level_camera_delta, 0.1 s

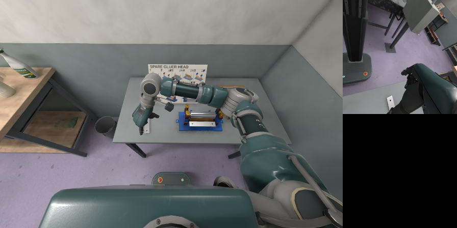R -109 514 238, 10 99 11, -66 16 -73, 71, tips 15 -12 123, 15 104 124, 6 43 75, -10 40 66, -21 39 59. Base. Head 0 60. Camera 754, 0 86 50, 100 0 0

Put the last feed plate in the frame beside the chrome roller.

R500500500500500500501t500500500i501502500m500500500r500500500l500500500 B483521500
